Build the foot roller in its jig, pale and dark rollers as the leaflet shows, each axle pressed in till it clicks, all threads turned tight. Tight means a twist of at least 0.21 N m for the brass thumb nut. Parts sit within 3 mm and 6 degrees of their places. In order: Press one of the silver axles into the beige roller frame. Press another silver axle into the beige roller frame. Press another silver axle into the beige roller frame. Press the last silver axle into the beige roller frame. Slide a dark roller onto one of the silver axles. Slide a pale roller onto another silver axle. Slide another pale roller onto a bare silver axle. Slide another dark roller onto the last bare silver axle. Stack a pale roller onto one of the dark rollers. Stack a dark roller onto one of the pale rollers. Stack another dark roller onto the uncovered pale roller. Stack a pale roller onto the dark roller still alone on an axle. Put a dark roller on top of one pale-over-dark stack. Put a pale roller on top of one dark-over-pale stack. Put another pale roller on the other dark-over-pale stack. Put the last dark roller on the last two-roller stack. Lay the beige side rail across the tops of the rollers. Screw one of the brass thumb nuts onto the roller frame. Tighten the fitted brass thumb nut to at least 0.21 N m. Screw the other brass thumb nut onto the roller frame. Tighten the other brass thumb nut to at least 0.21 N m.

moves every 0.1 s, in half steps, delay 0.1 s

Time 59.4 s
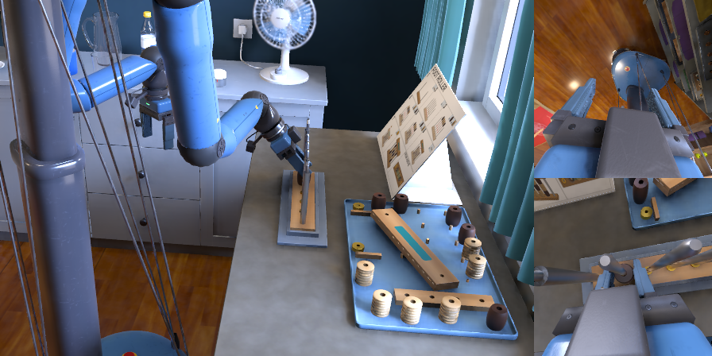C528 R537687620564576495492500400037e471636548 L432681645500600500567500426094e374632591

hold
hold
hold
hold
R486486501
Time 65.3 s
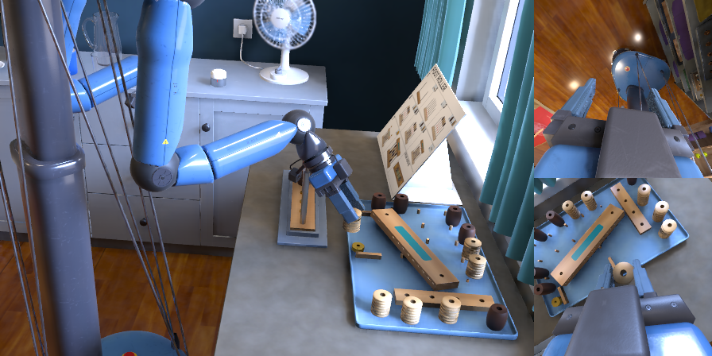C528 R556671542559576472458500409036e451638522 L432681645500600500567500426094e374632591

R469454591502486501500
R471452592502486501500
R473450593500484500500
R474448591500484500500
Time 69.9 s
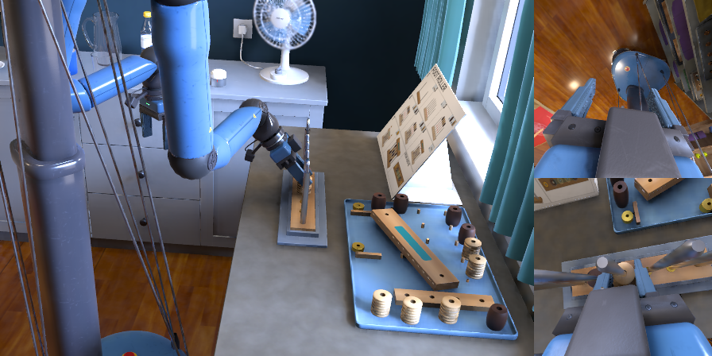C528 R536688608565576495493499400039e467638537 L432681645500600500567500426094e374632591

R454450499
R450432494500498500500
R463418480500496500500
R485410463500496500500
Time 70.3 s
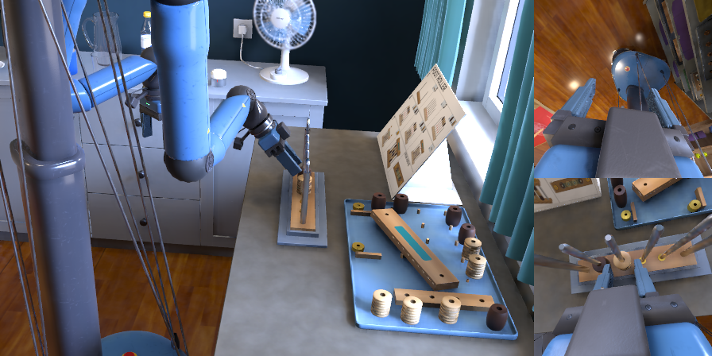C528 R527677608565576496493500400039e466638534 L432681645500600500567500426094e374632591

R507412448500494500500
R526422436498492499500
R545440427498492499500
R557454422500494500500
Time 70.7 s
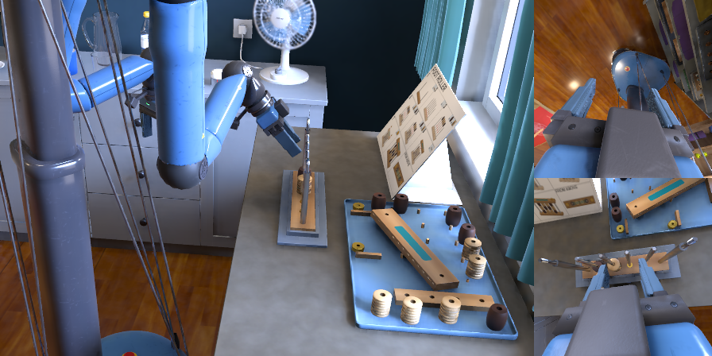C528 R527659597565576499499500400054e463639526 L432681645500600500567499426094e374632591

R566470420500494500500
R572482422498494499500
R574492423498494499500
R575498424
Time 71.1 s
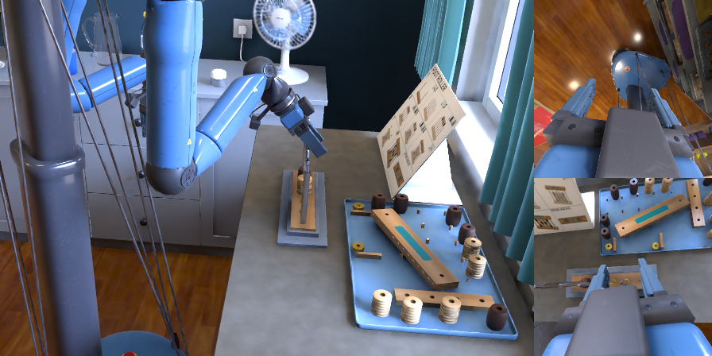C528 R541652580564577502504500400054e458638521 L432681645500600500567500426094e374632591

R575506424500496500500
R574512423500494500500
R568518417498494499500
R559522412498496499500
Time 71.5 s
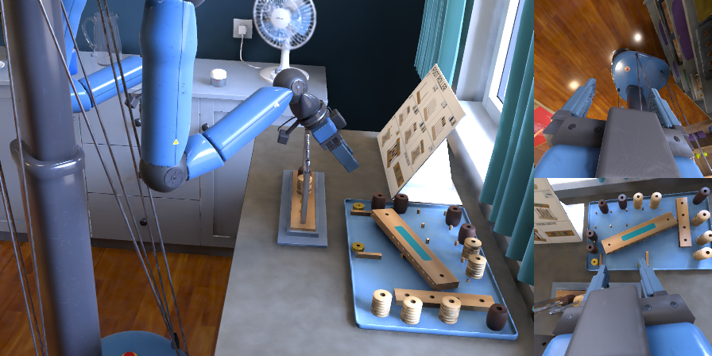C528 R557653563564577505508500400054e455638523 L432681645500600500567499426094e374632591

R549528408500496500500
R542532406501496498500
R531538404500496500500
R519544405498496499500
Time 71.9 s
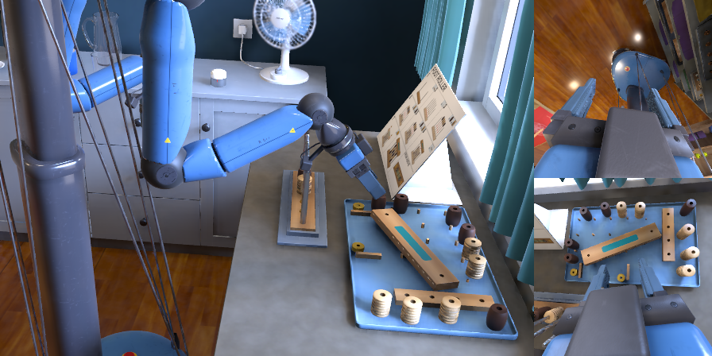C528 R568658543564577508512500401054e455638527 L432681645500600500567500426094e374632591

R512546405498496499500
R503550404500496500500
R495550406500496500500
R487552409
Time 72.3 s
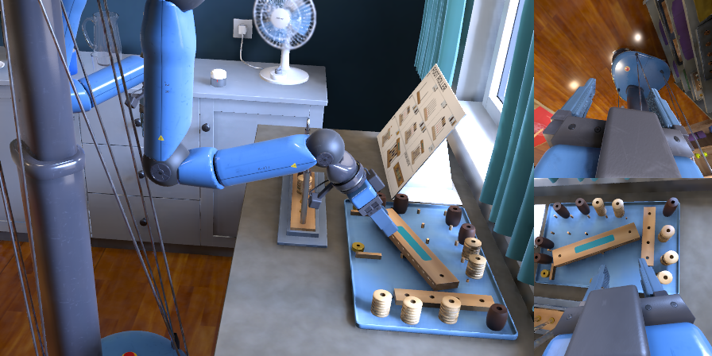C528 R570669522563577510516500401054e456638530 L432681645500600500567499426094e374632591

R482552413498498499500
R479550422498496499500
R482538440
R488524461499500502500
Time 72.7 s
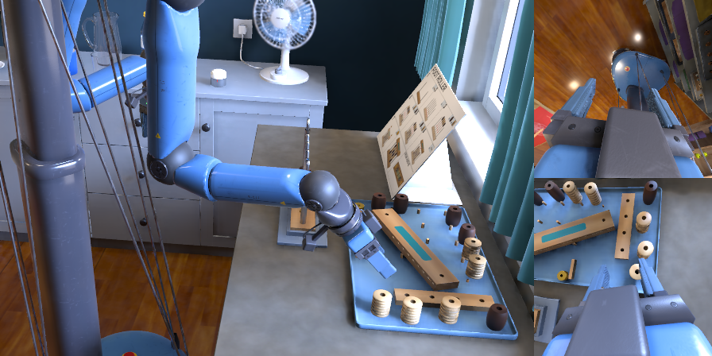C528 R566680503564576512519500402054e458638532 L432681645500600500567500426094e374632591

R493512480
hold
R500500500
hold
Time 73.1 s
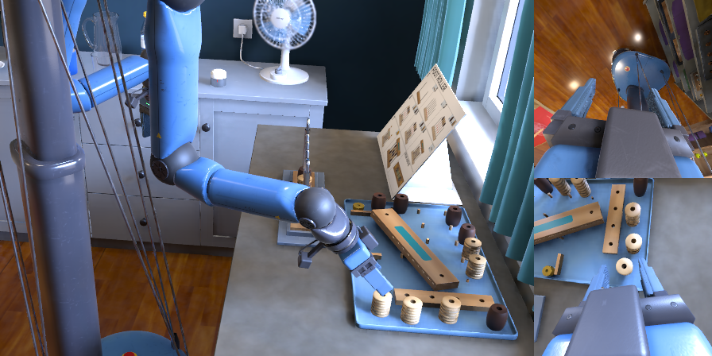C528 R564684497563577512519500402054e459638531 L432681645500600500567500426094e374632591

R502502501
R504512500
R511526502
R514538504
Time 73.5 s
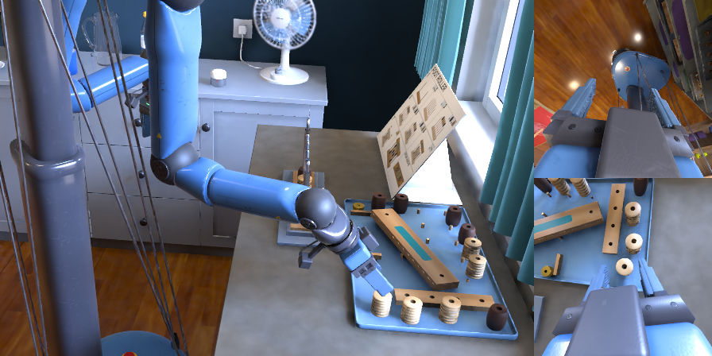C528 R565685497563577512519499402054e459638531 L432681645500600500567500426094e374632591

R516542505500500500460
R514536504500500500460
R511528502500500500460
R504516500500500500460
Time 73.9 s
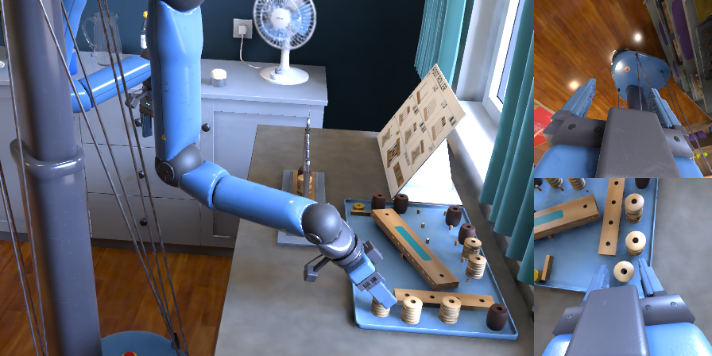C528 R568693498563577512519499402047e462639530 L432681645500600500567500426094e374632591

R500506500500500500490
R499508502500500500490
R499508502502500501490
hold
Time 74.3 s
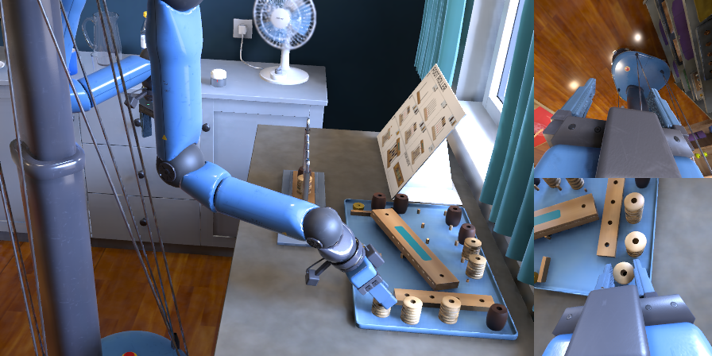C528 R569694498564576512519499402036e463639529 L432681645500600500567499426094e374631591

hold
hold
R499486502
R500462504
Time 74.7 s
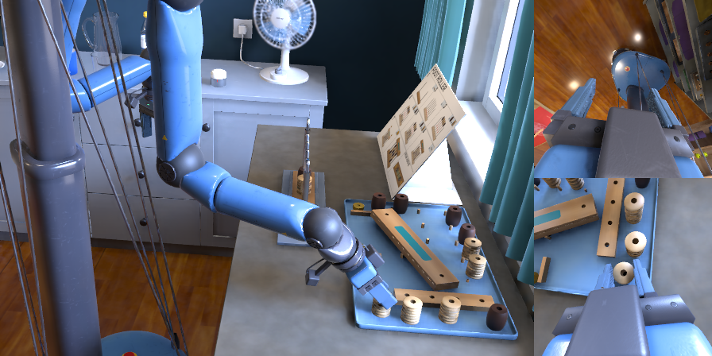C528 R569694498563576512519500402036e463639529 L432681645500600500567499426094e374632591

R504434514
R503422530499502502500
R506430557499504502500
R510444582500504500500
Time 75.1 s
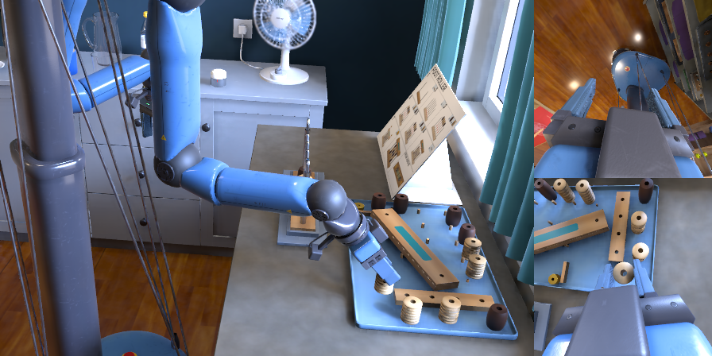C528 R570680503563577511518500402036e461639530 L432681645500600500567500426094e374632591

R509454596500506500500
R501460600500508500500
R494462601501508498500
R486462599501508498500
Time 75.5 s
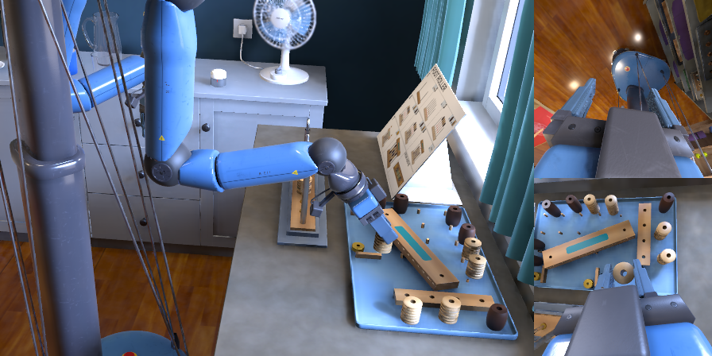C528 R571670524563577507512499401036e456638530 L432681645500600500567500426094e374632591

R475460597502508497500
R467460595502508497500
R461462593502508497500
R458464591502508497500
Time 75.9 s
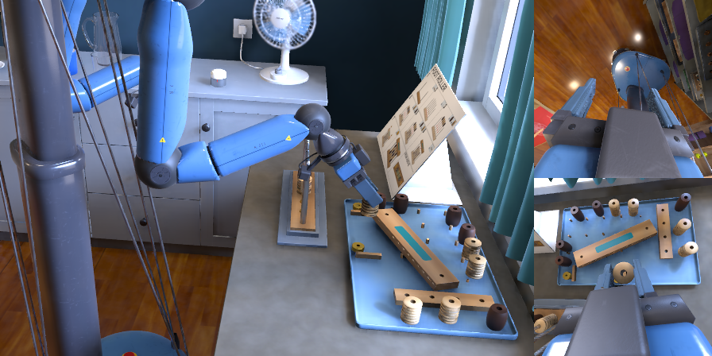C528 R565662545565576503505499400036e452638526 L432681645500600500567500426094e374632591

R453466588501508498500
R450468589501508498500
R449468591502506501500
R447468590502506501500
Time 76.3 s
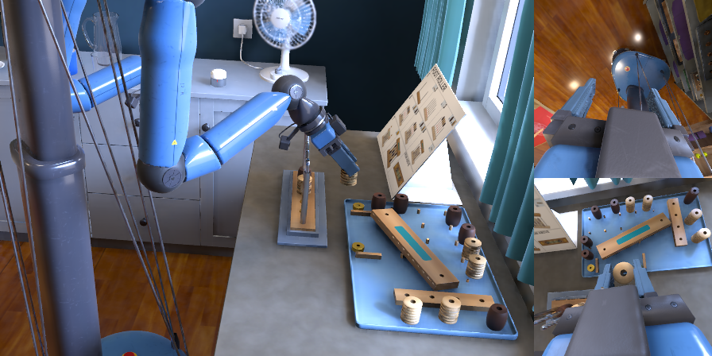C528 R555654565567574499499499400036e454638522 L432681645500600500567500426094e374632591

R445470589501506503500
R444474588501504503500
R444476583500504504500
R448480576500504504500
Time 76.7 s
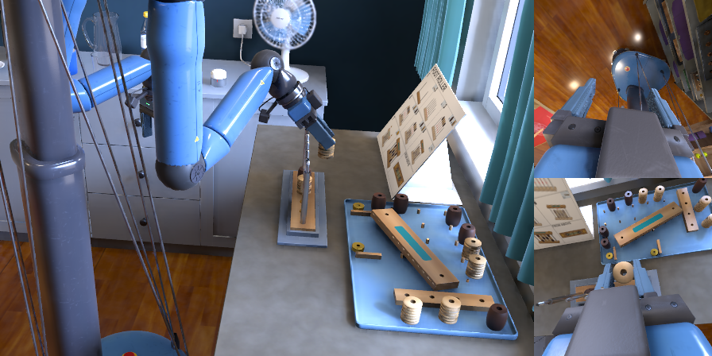C528 R543647585567575496495500400036e462639526 L432681645500600500567500426094e374632591

R461494558
R476506537
R490508517501500503500
hold
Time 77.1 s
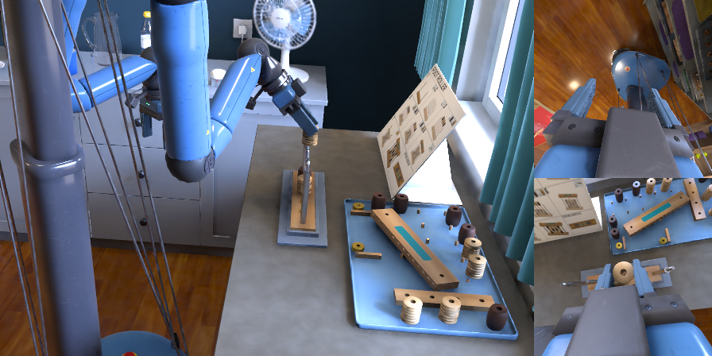C528 R535646596565576495493500400036e467638534 L432681645500600500567500426094e374632591

hold
hold
R500514500499500497500
R497528501
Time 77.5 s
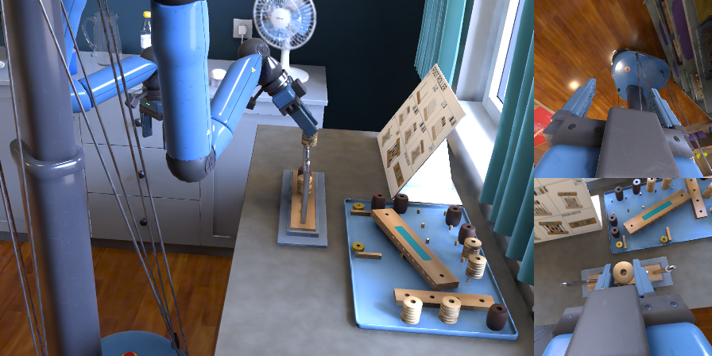C528 R535647596565576495493500400036e467638535 L432681645500600500567500426094e374632591

R497534501499500497500
R500538500
R501556498
R501574498
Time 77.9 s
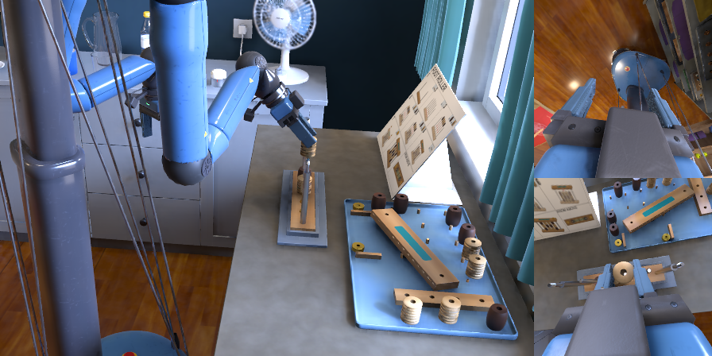C528 R535655596566575495493499400036e465639532 L432681645500600500567500426094e374632591

R500586500
R500592500
R503590499
R503582499
